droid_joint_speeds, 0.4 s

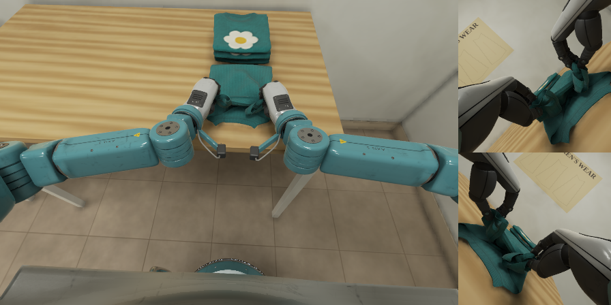R joints 66 36 -87 117 -19 -71 85, 566 -74 856, 61 8 -79, 77 18 62, 0, tips 16 47 121, 22 59 126, 4 52 122. L joints 60 33 -80 116 -20 -70 78, 567 65 858, 62 -7 -78, -76 19 -62, 0, tips 17 -45 121, 21 -60 126, 5 -59 125. Torso joints 229. Base. Camera 168 3 1267, 51 2 -86, 5 -100 0

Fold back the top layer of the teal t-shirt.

[-0.02, 0.00, -0.01, -0.01, -0.05, 0.00, 0.01, 1.00, 0.000, 0.000, 0.000, 0.000, 0.000, 0.000, 0.000, 0.000, 0.000, -0.03, 0.00, -0.01, -0.01, -0.05, 0.01, 0.02, 1.00, 0.000, 0.000, 0.000, 0.000, 0.000, 0.000, 0.000, 0.000, 0.000, 0.000, 0.000, 0.000, 0.000]
